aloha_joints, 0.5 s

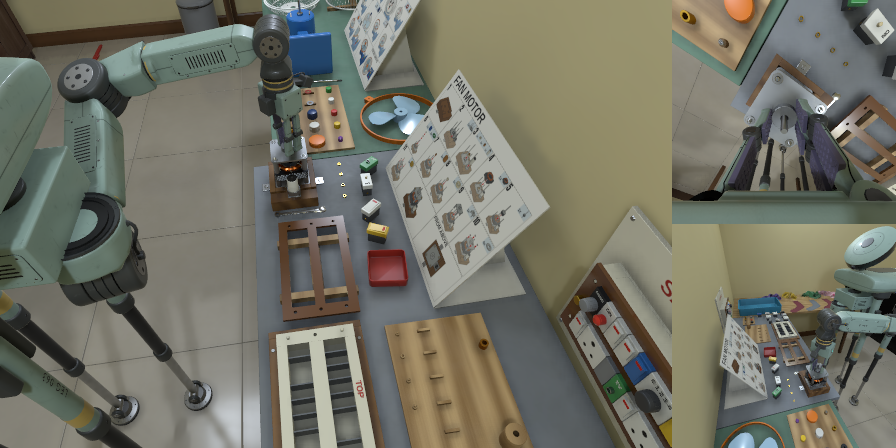R joints -102 109 77 102 69 98 -40, 546 346 135, 0 0 -100, 58 -81 0, 29. Torso joints 554. Base. Camera 571 -477 770, 6 66 -75, 99 -14 -4
[-1.779, 1.898, 1.337, 1.784, 1.199, 1.716, -0.696, 0.24, 0.554, 0.000, 0.000, 0.000]

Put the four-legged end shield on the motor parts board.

[-1.763, 1.961, 1.276, 1.702, 1.137, 1.789, -0.670, 0.19, 0.554, 0.000, 0.000, 0.000]
